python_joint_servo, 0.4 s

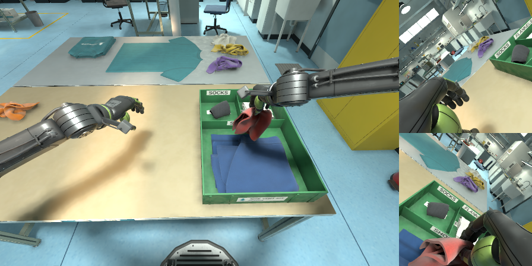R joints 124 40 -137 114 52 -48 93, 538 -193 1040, 13 0 -99, 99 -1 13, 4, tips 11 40 123, 21 57 125, 4 59 126, -13 53 123, -28 53 109. L joints 50 64 -56 122 35 -53 49, 519 222 1019, 33 -8 -94, -91 24 -33, 50, tips 15 -15 125, 21 -79 125, 4 -80 126, -13 -80 121, -27 -82 109. Torso joints 477. Base. Head 0 50. Camera 100 -2 1441, 64 0 -77, 0 -100 0
right.servo_j([2.172, 0.698, -2.399, 1.990, 0.909, -0.832, 1.623])
right.gripper.move(0.004)
right.move_thumb(0.011, 0.040, 0.123)
right.move_index(0.021, 0.057, 0.125)
right.move_middle(0.004, 0.059, 0.126)
right.move_ring(-0.013, 0.053, 0.123)
right.move_little(-0.028, 0.053, 0.109)
left.servo_j([0.877, 1.114, -0.986, 2.121, 0.605, -0.923, 0.854])
left.gripper.move(0.050)
left.move_thumb(0.015, -0.015, 0.125)
left.move_index(0.021, -0.079, 0.125)
left.move_middle(0.004, -0.080, 0.126)
left.move_ring(-0.013, -0.080, 0.121)
left.move_little(-0.027, -0.082, 0.109)
torso.move(0.477)
base.move(0.000, 0.000, 0.000)
head.move(0.001, 0.872)

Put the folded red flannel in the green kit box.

right.servo_j([2.171, 0.694, -2.397, 1.990, 0.911, -0.835, 1.625])
right.gripper.move(0.000)
right.move_thumb(0.017, 0.058, 0.116)
right.move_index(0.020, 0.047, 0.121)
right.move_middle(0.004, 0.051, 0.122)
right.move_ring(-0.013, 0.051, 0.122)
left.servo_j([0.876, 1.117, -0.986, 2.121, 0.607, -0.918, 0.853])
left.move_middle(0.004, -0.079, 0.125)
base.move(0.000, -0.021, -0.001)
